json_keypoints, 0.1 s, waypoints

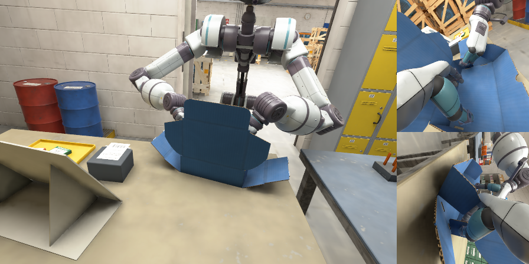R 723 -116 52, 80 1 -60, -1 100 1, 0, tips 19 48 152, 27 65 155, 6 65 154. L 713 36 60, 1 -2 -100, -42 91 -3, 88, tips 21 -4 153, 30 -112 155, 5 -112 155. Base. Camera 1394 99 498, -87 -23 -44, -28 96 6
{"right": {"points": [627.0, -117.6, 124.5, 722.9, -126.3, 52.2, 722.8, -106.3, 52.4], "thumb": [19.1, 48.4, 152.4], "index": [27.2, 65.5, 154.5], "middle": [6.4, 65.0, 154.1]}, "left": {"points": [712.1, 39.2, 179.7, 690.4, 85.1, 58.4, 735.9, -12.3, 61.1], "thumb": [20.8, -3.8, 153.2], "index": [30.0, -111.6, 154.5], "middle": [5.4, -111.9, 154.7]}, "base": [0.0, 0.0, 0.000]}

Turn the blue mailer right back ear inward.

{"right": {"points": [628.1, -117.8, 119.8, 722.5, -126.7, 45.6, 722.3, -106.7, 45.7], "thumb": [27.9, 78.2, 139.5], "index": [29.0, 42.4, 143.7], "middle": [6.8, 55.9, 150.0]}, "left": {"points": [697.8, 67.4, 210.3, 680.0, 108.8, 85.5, 721.5, 3.9, 96.2], "thumb": [21.8, 0.2, 153.2], "index": [30.0, -115.6, 154.5], "middle": [5.5, -115.9, 154.7]}, "base": [0.0, -0.1, 0.000]}
